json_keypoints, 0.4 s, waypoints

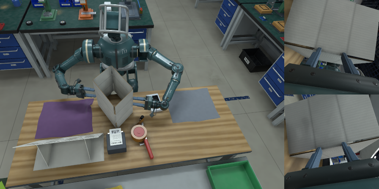R 387 -170 142, 21 98 -1, 0 1 100, 60. L 477 119 145, -22 -97 0, 1 0 100, 60. Base. Camera 1208 51 1167, -61 10 -79, 9 99 5
{"right": {"points": [362.0, -287.5, 143.4, 387.3, -170.6, 102.6, 387.6, -170.0, 182.2]}, "left": {"points": [503.4, 235.5, 144.9, 476.9, 118.4, 184.6, 476.2, 118.8, 104.6]}, "base": [0.0, 0.0, 0.000]}

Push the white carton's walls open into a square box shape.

{"right": {"points": [368.5, -280.1, 143.3, 389.1, -162.2, 102.6, 389.3, -161.6, 182.2]}, "left": {"points": [489.5, 224.8, 144.9, 467.9, 106.6, 184.6, 467.2, 107.0, 104.6]}, "base": [-0.1, 0.0, 0.000]}
